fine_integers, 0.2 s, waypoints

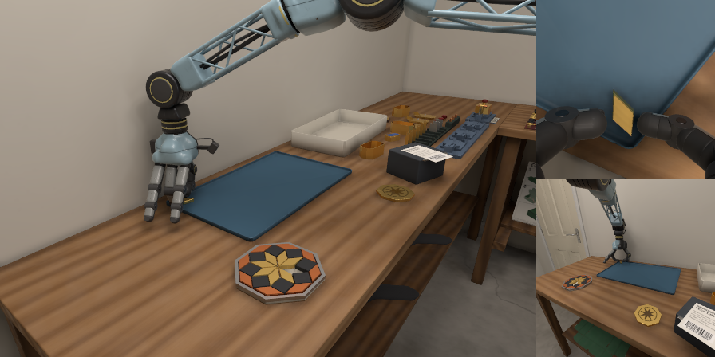R 979 -27 18, -1 3 -100, -15 99 3, 27, tips 0 -29 158, 30 125 157, 0 21 160, -30 125 157. Camera 515 715 445, 28 -87 -41, -96 -30 -2
97885,-2684,1790,2353,-31284,-497,2655,0,-2908,15812,3034,12485,15680,0,2077,16021,-3034,12482,15683

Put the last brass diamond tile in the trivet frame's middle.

97911,-2705,1375,2329,-31294,-498,1876,0,-2512,15813,3034,12538,15649,0,1577,16022,-3034,12535,15652
